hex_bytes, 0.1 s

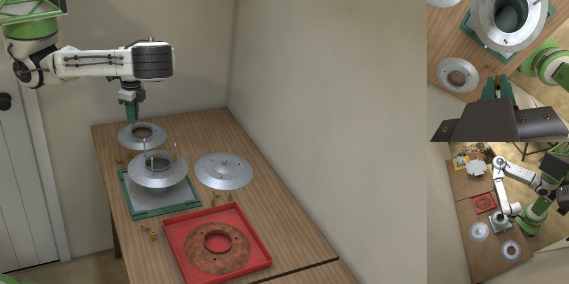R -233 805 1251, 0 100 0, -33 0 -95, 13. Base. Camera 1044, 4 58 81, 100 -6 0

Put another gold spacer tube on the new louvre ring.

8E2880824800800800E75800800800
